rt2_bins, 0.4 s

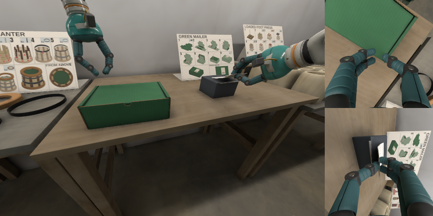R 522 -412 892, 87 3 -49, 49 2 87, 0, tips 0 -5 144, 12 8 146, -12 7 146. L 611 81 916, -18 -13 -98, -46 89 -3, 14, tips 0 16 145, 12 -15 147, -12 -15 146. Base. Head -15 31. Camera 190 -23 995, 83 -22 -52, -26 -97 0

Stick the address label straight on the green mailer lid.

0 130 145 168 129 131 126 255 128 128 128 128 128 128 128 128 128 128 128 128 128 128 128 227 128 128 128 128 128 128 128 128 128 128 128 128 128 128
